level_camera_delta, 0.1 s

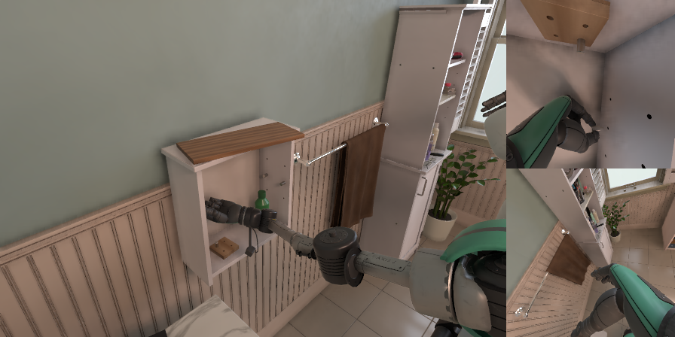R 718 274 941, -77 57 30, 58 41 70, 96, tips 15 -12 123, 21 106 124, 4 106 125, -13 107 122, -28 104 102. L -181 536 795, -81 -54 -25, 54 -51 -67, 0, tips 16 -36 124, 16 -58 126, 7 -44 64, -10 -42 57, -22 -41 52. Camera 704, -1 45 89, 100 2 0

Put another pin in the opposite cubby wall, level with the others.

R500500500500500500500 L497499496501502501499t500492498i501509497m500500500r500500500l500500500
